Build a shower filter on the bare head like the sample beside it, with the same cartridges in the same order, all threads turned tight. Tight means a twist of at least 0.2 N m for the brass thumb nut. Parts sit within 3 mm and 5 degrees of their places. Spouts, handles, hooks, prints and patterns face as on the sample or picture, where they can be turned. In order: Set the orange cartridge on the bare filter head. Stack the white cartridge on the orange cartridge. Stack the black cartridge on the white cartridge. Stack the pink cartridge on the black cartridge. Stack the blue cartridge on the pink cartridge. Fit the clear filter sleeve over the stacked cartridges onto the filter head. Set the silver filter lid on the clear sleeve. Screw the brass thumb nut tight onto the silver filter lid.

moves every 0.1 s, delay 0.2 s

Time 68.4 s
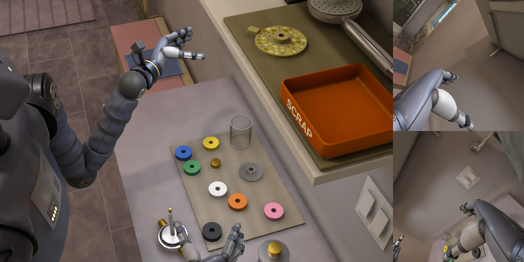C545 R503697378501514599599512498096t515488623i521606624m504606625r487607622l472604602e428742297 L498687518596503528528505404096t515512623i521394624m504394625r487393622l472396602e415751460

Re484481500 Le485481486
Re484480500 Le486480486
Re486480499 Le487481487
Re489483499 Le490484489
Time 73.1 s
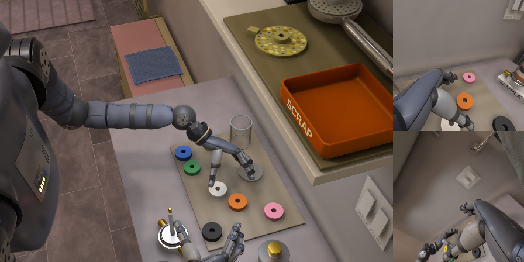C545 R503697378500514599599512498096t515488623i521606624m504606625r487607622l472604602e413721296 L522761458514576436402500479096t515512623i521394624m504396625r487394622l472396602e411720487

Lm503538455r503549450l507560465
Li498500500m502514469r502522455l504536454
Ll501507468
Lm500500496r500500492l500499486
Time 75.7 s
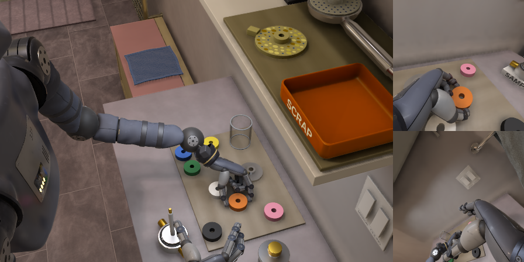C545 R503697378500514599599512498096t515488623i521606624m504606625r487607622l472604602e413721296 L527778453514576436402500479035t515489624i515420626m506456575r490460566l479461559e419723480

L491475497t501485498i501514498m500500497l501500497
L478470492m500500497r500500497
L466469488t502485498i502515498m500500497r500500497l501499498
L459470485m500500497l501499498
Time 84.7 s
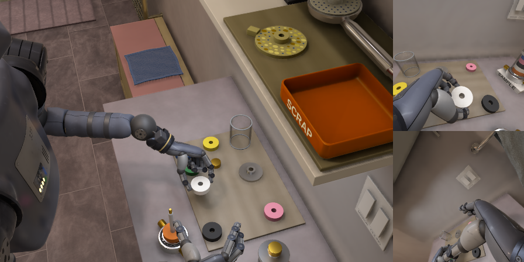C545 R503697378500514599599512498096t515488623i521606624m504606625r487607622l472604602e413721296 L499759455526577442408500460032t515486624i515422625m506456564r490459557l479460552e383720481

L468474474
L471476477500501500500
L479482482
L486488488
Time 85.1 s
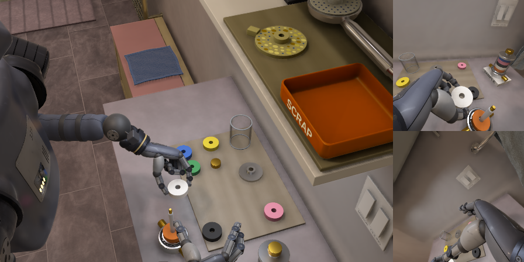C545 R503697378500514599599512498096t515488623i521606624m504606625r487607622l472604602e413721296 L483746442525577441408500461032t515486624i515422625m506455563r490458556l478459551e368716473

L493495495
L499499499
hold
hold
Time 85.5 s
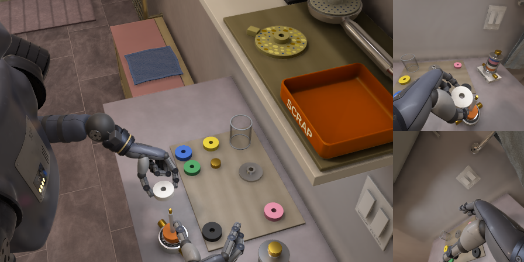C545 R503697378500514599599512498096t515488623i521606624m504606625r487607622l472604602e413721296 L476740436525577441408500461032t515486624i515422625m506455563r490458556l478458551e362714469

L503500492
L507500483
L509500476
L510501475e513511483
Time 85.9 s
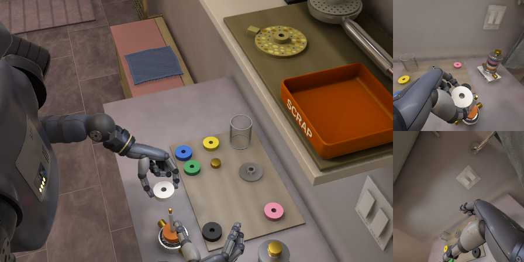C545 R503697378500514599599512498096t515488623i521606624m504606625r487607622l472604602e413721296 L476740435525577441408500462032t515486624i515422625m506455563r490458556l478458551e363715468

L507505483e510506498
L503511492
L500514498
L500515500
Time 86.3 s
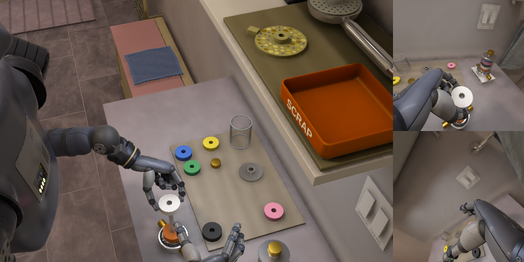C545 R503697378500514599599512498096t515488623i521606624m504606625r487607622l472604602e413721296 L480741426525577441408500462032t515486624i515422625m506455563r490458556l478458551e367719461

L500519500
L500523500
L499527500
L499530500
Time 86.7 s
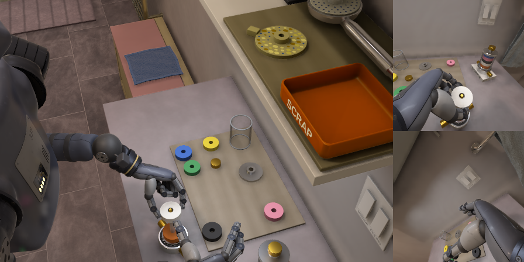C545 R503697378500514599599512498096t515488623i521606624m504606625r487607622l472604602e413721296 L480747425525577441408500462032t515486624i515422625m506455563r490458556l478458551e367719461

L500530500
L500527500t502484498i501515498r500499499
L500519500
L500512500
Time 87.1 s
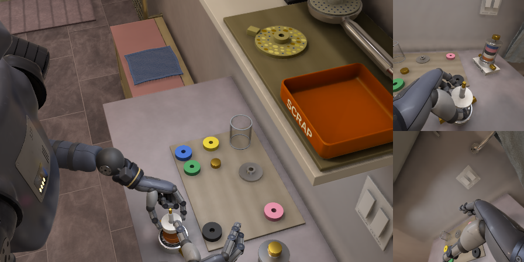C545 R503697378500514599599512498096t515488623i521606624m504606625r487607622l472604602e413721296 L480761425525577441408500462032t515486624i515422625m506455563r490458556l478458551e367719461

hold
L500501500
hold
hold
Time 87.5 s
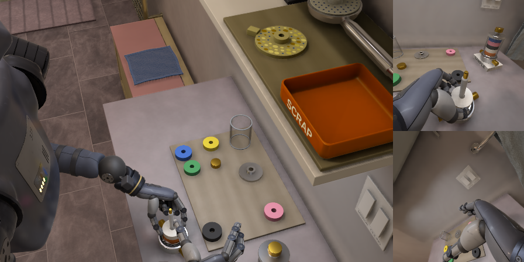C545 R503697378500514599599512498096t515488623i521606624m504606625r487607622l472604602e413721296 L480767425525577441408500462032t515486624i515422625m506455563r490457556l478458551e368719462

Lt501492499i501507499
Lt500499500i500501500
Lt500502500i500499500
L500500501t500503500i500498500
L498498504t500504500i500496500
L497496507500501500500t500507500i500492500m500501503r500501502l500501501
L496495509500503500500t500507500i500491500m500500506r500502506l501503503
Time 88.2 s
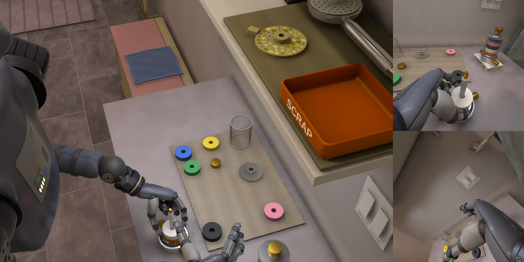C545 R503697378500514599599512498096t515488623i521606624m504606625r487607622l472604602e413721296 L480767425525577441408500462036t515488624i515420625m506455563r490457556l478458551e368719462

L496494511500505500500m500500506r500501504l501502505
L496491515500509500500m500500506r500502504
L497490517500513500500m500501505r500501505l500500502
L505493514500515500500m500501504l500499503
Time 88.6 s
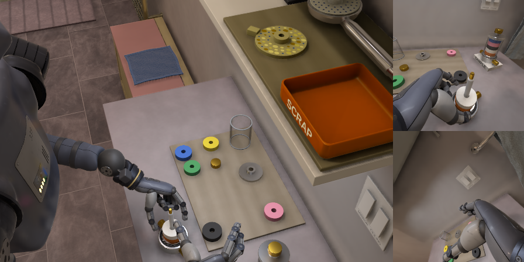C545 R503697378500514599599512498096t515488623i521606624m504606625r487607622l472604602e413721296 L479766428523577440407500464046t515495624i515412625m506456567r490459559l478461553e368717469

L515497510500517500500r500499503l500500504
L524502505500518500500r500500502l500500502
L531506501500517501500r500500501l501500501
L534507500501517501500
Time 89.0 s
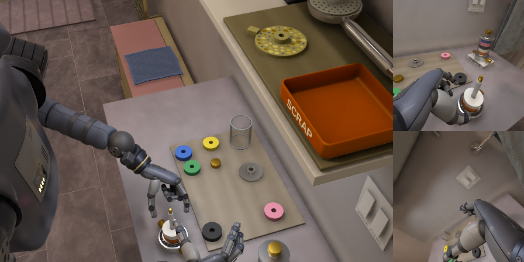C545 R503697378500514599599512498096t515488623i521606624m504606625r487607622l472604602e413721296 L479762434511577437401501484048t515497624i515410625m506457573r490460565l478461557e381710495

L533506499501517500500
L533506499500517500500e550499501
L533506498500517500500
L531506497500516500500
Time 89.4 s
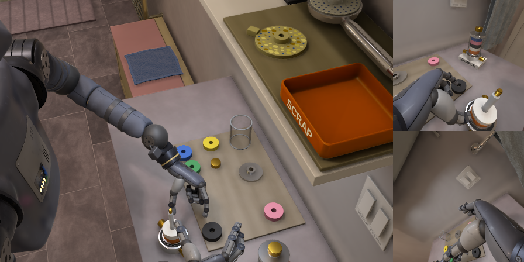C545 R503697378501514599599512498096t515488623i521606624m504606625r487607622l472604602e413721296 L494765434491578438401500514048t515497624i515410625m506457574r490460566l479461559e408705507

L528505497500515499500
L521503497500511499500
L513502498500507500500
L506501500
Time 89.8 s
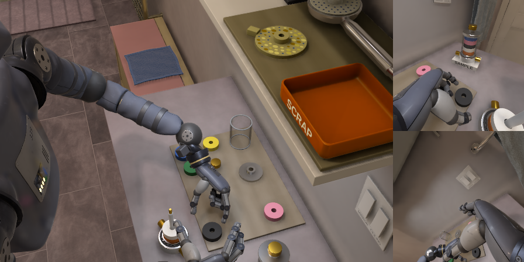C545 R503697378501514599599512498096t515488623i521606624m504606625r487607622l472604602e413721296 L507768434476577441407500538048t515497624i515410625m506457574r490460566l479461559e426709501

L501500500501501500500
L500500500
L500500500
L500501499
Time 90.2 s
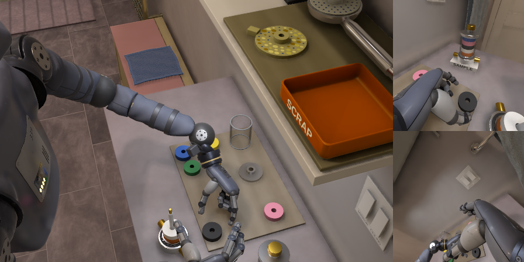C545 R503697378500514599599512498096t515488623i521606624m504606625r487607622l472604602e413721296 L510769433472578443410500544048t515497624i515410625m506457574r490460566l479461559e431709498

L497505495
L495510490
L495513489
L496516492
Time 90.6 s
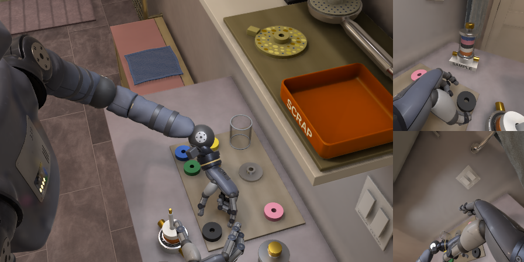C545 R503697378500514599599512498096t515488623i521606624m504606625r487607622l472604602e413721296 L510770432472578444410499544048t515497624i515410625m506457574r490460566l479461559e431710497

L497516495
L499513498
L500507500
L500502500
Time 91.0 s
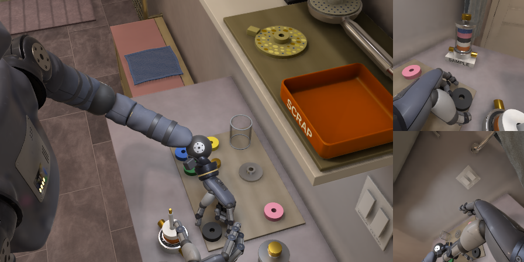C545 R503697378500514599599512498096t515488623i521606624m504606625r487607622l472604602e413721296 L508777429472578444410499544048t515497624i515410625m506457574r490460566l479461559e431713493

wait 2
Lt500491500i500508500
Lt500487500i500512500
Lt500488500i500512500
Lt500498500i500502500
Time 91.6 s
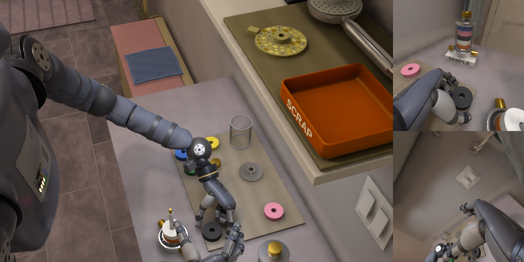C545 R503697378500514599599512498096t515488623i521606624m504606625r487607622l472604602e413721296 L508778429472578444410500544045t515495624i515412625m506457574r490460566l479461559e431714492

Lt500495500i500505500m500500499r500500498l500500499
Lt500489499i501511499m500500497r500500497l500500497
L500496500t501487498i502513498r500500497
L500489500500498500500t501484498i502515498m500500497r500500497l501500498
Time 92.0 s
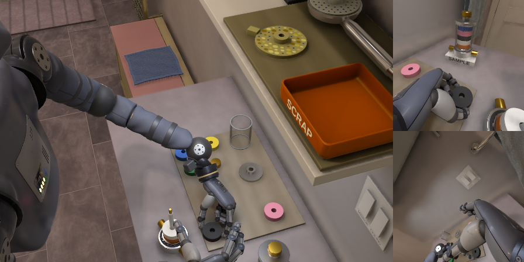C545 R503697378500514599599512498096t515488623i521606624m504606625r487607622l472604602e413721296 L508778429472578444410500544032t515486624i515421626m506457573r490460565l479461558e431714492

L496479502500496500500m500500497r500500497l501499498
L489470504500494500500t501484498m500500497r500500497l501499498
L481465506500492500500m500500497r500500497l500500498e477480531
L473463508499491500500i501515498m500500497r500499497l500500498
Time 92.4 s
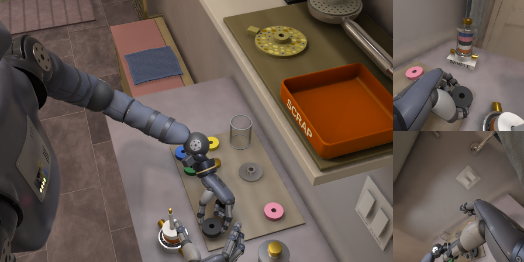C545 R503697378500514599599512498096t515488623i521606624m504606625r487607622l472604602e413721296 L507771429475578443408499540031t515485624i516422626m506457569r490460561l479460555e429712496

L469463509499491500500
L468463509499490500500m500500497r500499498l500499498
L469465508499491500500
L471467507499492500500
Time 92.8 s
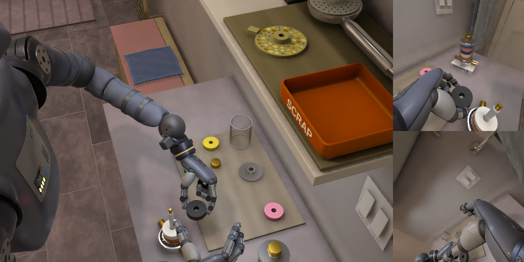C545 R503697378500514599599512498096t515488623i521606624m504606625r487607622l472604602e413721296 L495755433483578440404500527031t515485624i515422626m506457566r490459558l479460553e417702510

L477473506500493501500t502485498m500499499r499499499l500499499
L484481504500495501500
L491489502
L497496501499499500500m500499499r500498499
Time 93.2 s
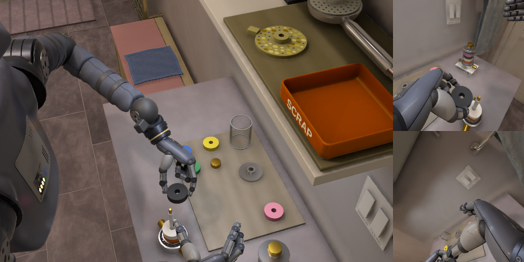C545 R503697378500514599599512498096t515488623i521606624m504606625r487607622l472604602e413721296 L484742436491578438401500515031t515485624i515422626m506456563r490458557l478458551e405689519

hold
hold
hold
L498500492
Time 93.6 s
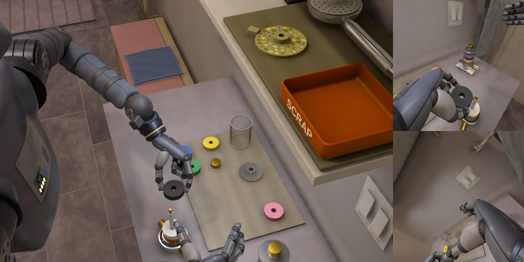C545 R503697378500514599599512498096t515488623i521606624m504606625r487607622l472604602e413721296 L483740437492578438401500513032t516485624i515422626m506455562r490457556l478458551e402686521

L497500483
L496500477
L496501475
L497504481
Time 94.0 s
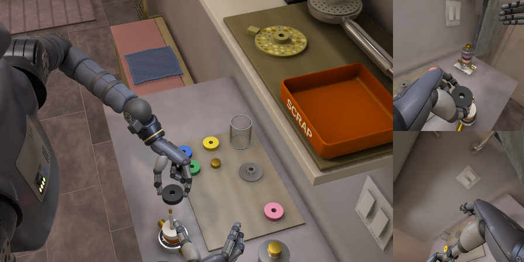C545 R503697378500514599599512498096t515488623i521606624m504606625r487607622l472604602e413721296 L482740432492578437401500513032t516485624i515422626m506455562r490457556l478458551e402690518

L498508489
L499512496
L499514499
L500515500
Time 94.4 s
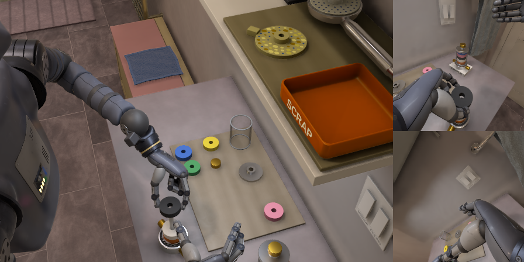C545 R503697378500514599599512498096t515488623i521606624m504606625r487607622l472604602e413721296 L481742425492578438401500513032t516485624i515422626m506455562r490457556l478458551e401699513

L500517500
L500523500
L500527500
L500526500
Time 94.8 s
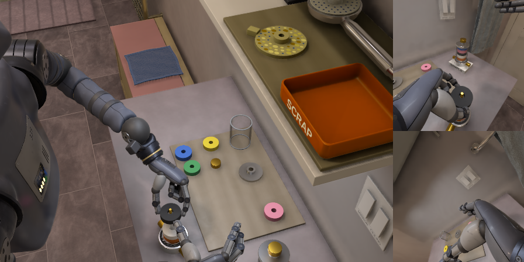C545 R503697378500514599599512498096t515488623i521606624m504606625r487607622l472604602e413721296 L481749425492578437401500513032t516485624i515422626m506455562r490457556l478458551e400701511

L500523501
L500517500
L500511500
L500505500
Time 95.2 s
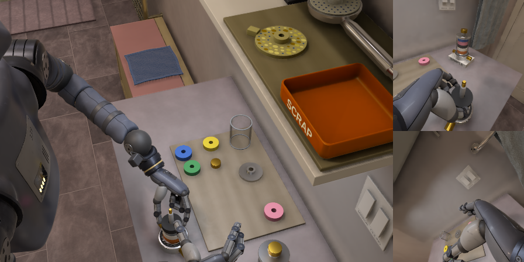C545 R503697378500514599599512498096t515488623i521606624m504606625r487607622l472604602e413721296 L481762425492578437401500513032t516485624i515422626m506455562r490457556l478458551e401704508

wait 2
Lt500492499i501508499
L500501500500499500500t499500500i500501500
Lt500502500i500498500
L499500501500501500500t500503500i500497500
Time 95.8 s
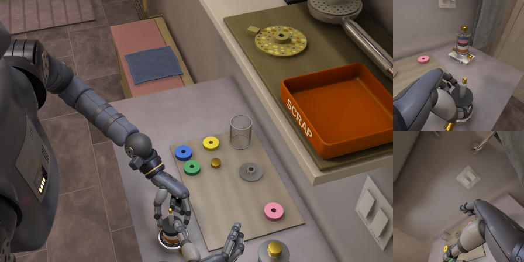C545 R503697378500514599599512498096t515488623i521606624m504606625r487607622l472604602e413721296 L481763425492578437401500513032t516485625i515422626m506455562r490457556l478458551e401705508

L500498504t500503500i500496500
L501495508500500500500t500507500i500493500m500501503r500501502l500501501
L502492513500498500500t500508500i500491500m500501506r500504504l501503503
L504491517500495500500t499506500i500494500m500500507r500501505l500501504
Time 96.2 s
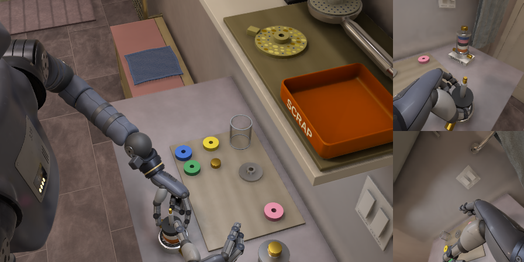C545 R503697378500514599599512498096t515488623i521606624m504606625r487607622l472604602e413721296 L481763426492578437401500513037t516488625i515418626m506455562r490457556l478458551e401704508

L513490523499491500500m500500506r500501503l500501503
L524492526499487500500m500500505r500499504l500499504
L537499521499486500500m500501504l501501504
L547506514499486500500r500499503l501501504
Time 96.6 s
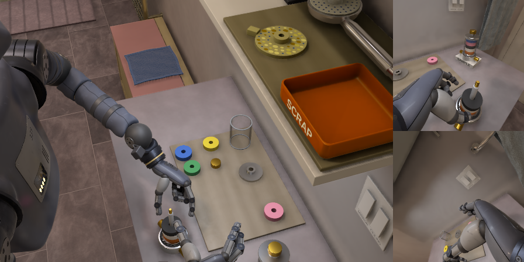C545 R503697378500514599599512498096t515488623i521606624m504606625r487607622l472604602e413721296 L484759433497577437400500506048t515496625i515410626m506456570r490459561l478460555e400700511

L551509510499486500500r500500502
L550510509500486499500m500500501
L550509510500486499500r500501501
L550509510499486500500r500501501
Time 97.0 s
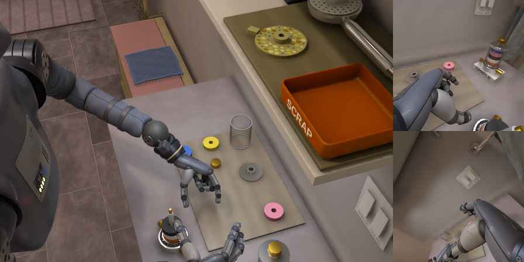C545 R503697378500514599599512498096t515488623i521606624m504606625r487607622l472604602e413721296 L503761440510576436401500484048t515496625i515410626m506457574r490458564l479461559e404709503

L550509510500486500500
L550509509500485499500
L548509508500486499500
L544508508500487500500
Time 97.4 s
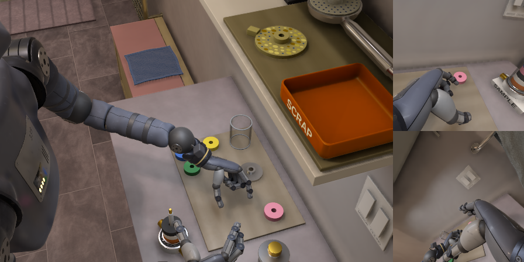C545 R503697378501514599599512498096t515488623i521606624m504606625r487607622l472604602e413721296 L524764444522575438406500467048t515496625i515410626m506457574r490459565l479461560e416719489

L534506506500490500500
L522504504500494500500
L510501503500496499500
L502500501
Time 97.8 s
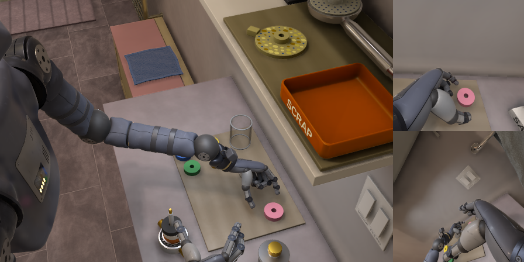C545 R503697378501514599599512498096t515488623i521606624m504606625r487607622l472604602e413721296 L544768448534574442414499449048t515496625i515410626m506457574r490459566l479461560e429723475

L499500499501500500500
hold
hold
L504505497
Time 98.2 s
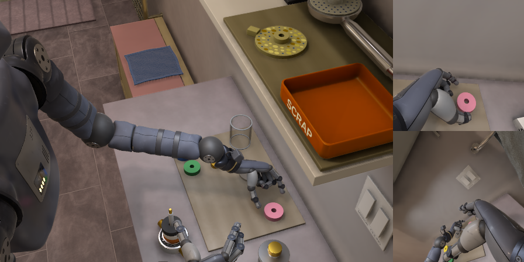C545 R503697378500514599599512498096t515488623i521606624m504606625r487607622l472604602e413721296 L548769448537574444417500445048t515496625i515410626m506457574r490459566l479461560e431723473

L506510493
L506514491
L505516491
L503515495
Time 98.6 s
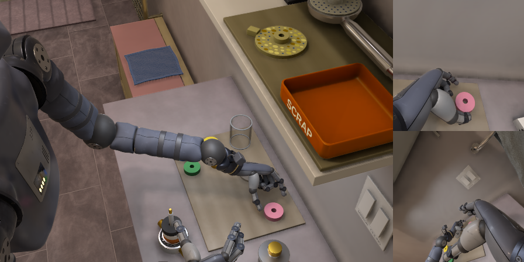C545 R503697378500514599599512498096t515488623i521606624m504606625r487607622l472604602e413721296 L549770447537574444416500445048t515496625i515410626m506457574r490459566l479461560e433723471

L501512499
L500507501
hold
L499500500
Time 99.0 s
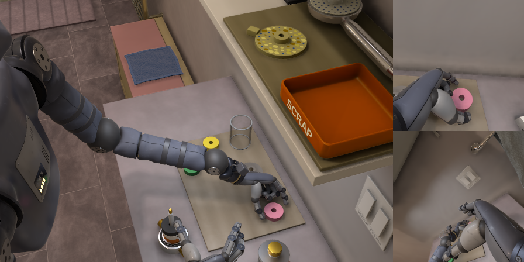C545 R503697378500514599599512498096t515488623i521606624m504606625r487607622l472604602e413721296 L551777444536575444416500445048t515496625i515410626m506457574r490459566l479461560e436723468

hold
Lt500497500i500503500
Lt500489500i500511500
Lt500489500i500511500
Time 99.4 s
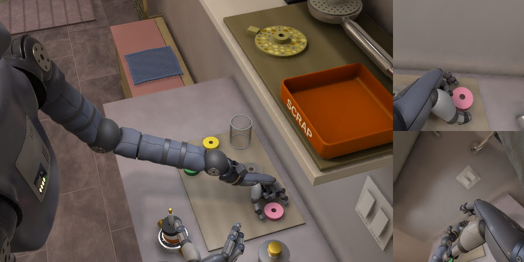C545 R503697378500514599599512498096t515488623i521606624m504606625r487607622l472604602e413721296 L551778444537574444416500445048t515496625i515410626m506457574r490459566l479461560e436723468

Lt500490500i500510500
Lt500498500i500502500
Lt500494499i500507499m500500498r500500498l500500498
Lt501488498i501512498m500500497r500500497l501500497
